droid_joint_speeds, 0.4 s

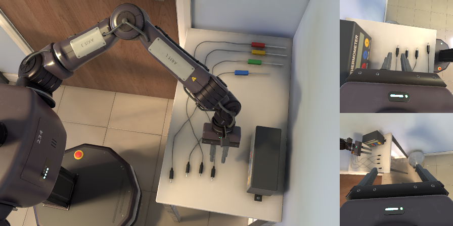R joints 42 98 4 132 -74 26 -35, 416 -262 312, 57 38 -73, 13 -92 -37, 110. L joints 113 31 -127 75 -41 45 62, 608 119 95, 0 -52 -86, -100 -4 2, 25. Torso joints 620. Base. Camera 590 -180 1220, -13 35 -93, 98 18 -7

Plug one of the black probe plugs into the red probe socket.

[-0.01, 0.00, 0.00, 0.00, 0.00, 0.00, 0.00, 0.00, -0.06, -0.02, -0.01, -0.03, 0.06, 0.02, -0.09, 0.77, 0.000, 0.000, 0.000, 0.000]
